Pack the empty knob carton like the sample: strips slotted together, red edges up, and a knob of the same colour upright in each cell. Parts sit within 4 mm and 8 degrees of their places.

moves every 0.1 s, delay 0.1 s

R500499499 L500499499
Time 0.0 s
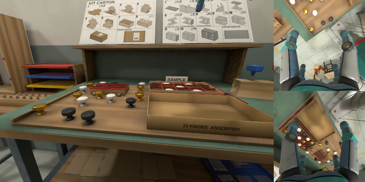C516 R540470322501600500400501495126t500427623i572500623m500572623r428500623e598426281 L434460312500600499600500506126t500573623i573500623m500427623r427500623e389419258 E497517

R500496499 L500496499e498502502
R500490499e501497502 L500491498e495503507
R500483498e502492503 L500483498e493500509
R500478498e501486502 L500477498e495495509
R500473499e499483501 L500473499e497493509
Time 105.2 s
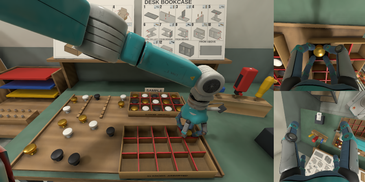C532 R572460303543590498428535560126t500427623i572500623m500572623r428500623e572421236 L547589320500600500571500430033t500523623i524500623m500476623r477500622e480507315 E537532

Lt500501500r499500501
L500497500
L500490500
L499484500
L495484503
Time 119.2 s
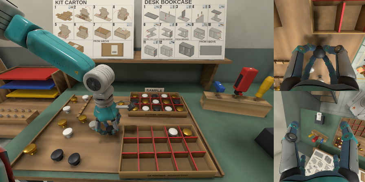C532 R572460303543590498428535560126t500427623i572500623m500572623r428500623e572421236 L472588322500600500571500430029t500521623i522500623m500479623r479500623e412495330 E537532

L506481499
L513486499
L520491498
L526494498
L535496497
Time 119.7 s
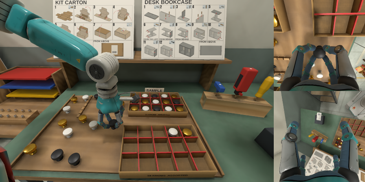C532 R572460303543590498428535560126t500427623i572500623m500572623r428500623e573421236 L477580322500600500571500430029t500521623i522500623m500479623r479500623e415492332 E537532

L542497497
L547496497
L549496496
L547497496
L544498496
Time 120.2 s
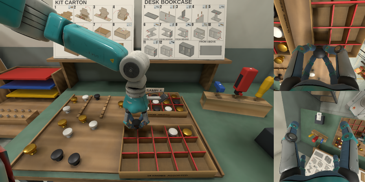C532 R572460303543590498428535560126t500427623i572500623m500572623r428500623e572421236 L500579321500600500571500430029t500521623i522500623m500479623r479500623e435498333 E537532

L537498497
L528499498
L517502498
L508503499
L503503500
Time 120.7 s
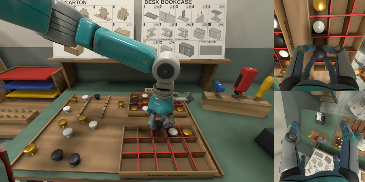C532 R572460303543590498428535560126t500427623i572500623m500572623r428500623e572421236 L518580320500600500571500430029t500521623i522500623m500479623r479500623e452502331 E537532

hold
L499500499
hold
hold
hold
L499506499
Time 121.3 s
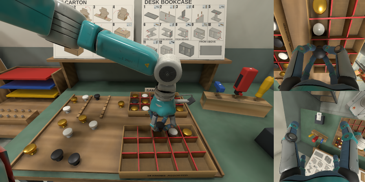C532 R572460303543590498428535560126t500427623i572500623m500572623r428500623e572421236 L519581320500600500571500430029t500521623i522500623m500479623r479500623e453502330 E537532

L499514499
L499516498
L500514499
L500509499
L499504499t500496499i494500498m500507498r506500498
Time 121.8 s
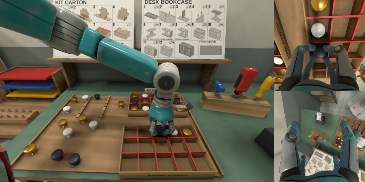C532 R572460303543590498428535560126t500427623i572500623m500572623r428500623e572421236 L519588320500600500571500430029t500521623i522500623m500479623r479500623e454506328 E537532

L499500499t500499499i498500499m500502499r502500499
L500497499t500501500i501500500m500499500r499500500
Lt500502500i502500500m500498500r498500500
hold
hold
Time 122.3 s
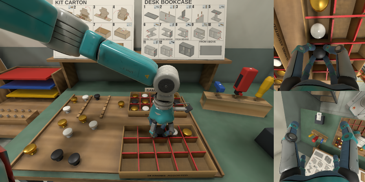C532 R572460303543590498428535560126t500427623i572500623m500572623r428500623e572421236 L519589320500600500571500430032t500523623i523500623m500477624r477500623e454507328 E537532

Lm500499500
L499497500
L499491500
L498484499r499500500
L493484500
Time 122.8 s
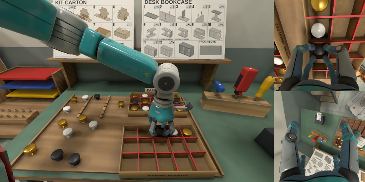C532 R572460303543590498428535560126t500427623i572500623m500572623r428500623e572421236 L519587320500600500571500430034t500524623i524500623m500476624r477500623e453506328 E537532

L486488502t500501500i501500500m500499500
L474492504r499500500
L463496506t500502500i502500500m500498500r498500500
L454498507
L448499508t500502500i502500500m500498500r498500500
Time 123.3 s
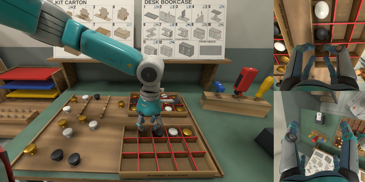C532 R572460303543590498428535560126t500427623i572500623m500572623r428500623e572421236 L506582322500600500571500430037t500525623i525500623m500475624r475500623e443501332 E537532

L447499509
L446499509i502500500m500498500r498500500
L446499508t500501500i501500500r499500500
L446499508t500501500i502500500r498500500
L447499509i501500500r499500500
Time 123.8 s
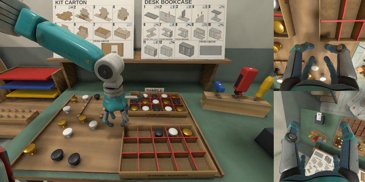C532 R572460303543590498428535560126t500427623i572500623m500572623r428500623e572421236 L477582326500600500571500430041t500527623i527500623m500473624r473500623e417494332 E537532

L450499508
L457500507e473481491
L466502505
L478504503
L488506501
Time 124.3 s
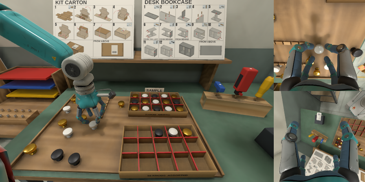C532 R572459303543590498428535560126t500427623i572500623m500572623r428500623e573421236 L454583330500600500571500430042t500528623i528500623m500473624r472500623e399484327 E537532

L496505501
L499503500
hold
hold
hold
L500506499t500499500i498500500m500501500r502500500
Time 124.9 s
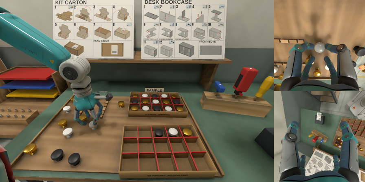C532 R572459303543590498428535560126t500427623i572500623m500572623r428500623e572421236 L452585331500600499571500430042t500528623i528500623m500473624r472500623e398484326 E537532

L500513499
L500514499
L500511499t500499500
L500506499
hold
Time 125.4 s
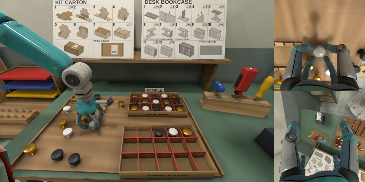C532 R572459303543590498428535560126t500427623i572500623m500572623r428500623e572421236 L452591330500600499571500430040t500527623i526500623m500473624r474500623e399488326 E537532

hold
Lt500495500i496500500m500506500r505500500
Lt500494500i495500500
Lt500494500i495500500m500507500r505500500
Li495500500m500507499r506500500
Lt500500499i499500500m500502499r503500500
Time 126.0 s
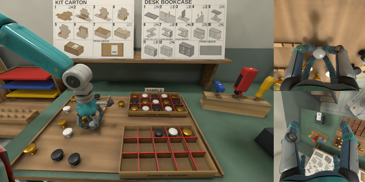C532 R572459303543590498428535560126t500427623i572500623m500572623r428500623e572421236 L452592330500600500571500430031t500522624i523500624m500478624r478500624e399489326 E537532

Lt500495498i494500498m500508497r506500498
Lt500492497i490500496m500511495r509500496
Lt500492497
hold
Lr508500496
hold
L500497500
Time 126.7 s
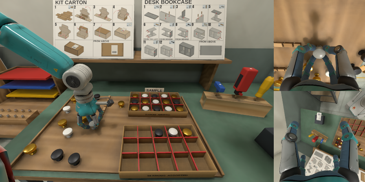C532 R572459303543590498428535560126t500427623i572500623m500572623r428500623e572421236 L452592330500600500571500430029t500521623i522500623m500479624r479500623e399489326 E537532

L500490500
L499482499
L500478499
L502478499
L508482498
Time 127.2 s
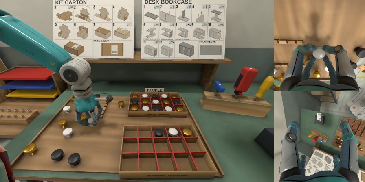C532 R572459303543590498428535560126t500427623i572500623m500572623r428500623e572421236 L452586330500600500571500430029t500521623i522500623m500479624r479500623e398485326 E537532

L514487497
L525491494
L533494492
L542496490
L548497489e538517512
